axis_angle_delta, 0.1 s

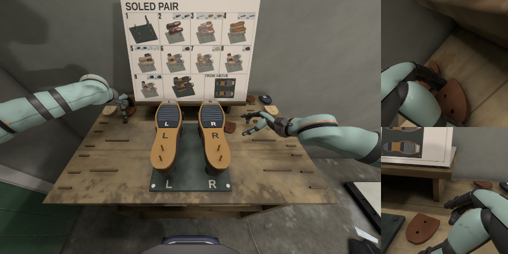R 555 -208 51, 13 67 -73, 98 -19 0, 61, tips 15 1 105, 18 89 104, 4 59 91. L 676 289 15, -1 0 -100, -100 -1 1, 68, tips 13 1 105, 18 -79 105, 4 -80 105. Base. Head 0 33. Camera 237 0 420, 64 0 -76, 0 -100 0

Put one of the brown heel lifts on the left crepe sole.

right position: 1.7 0.6 -1.4; rotation: 0.92 -0.21 -0.33 5.4; gripper: 6.3; thumb: 0.0 0.0 0.0; index: 0.0 0.3 -0.1; middle: 0.0 0.5 0.2
left position: 0.0 0.0 0.0; gripper: 6.8; thumb: -0.1 0.1 0.0; index: 0.0 -0.1 0.0; middle: 0.0 0.0 0.0
head: -0.2 -0.2
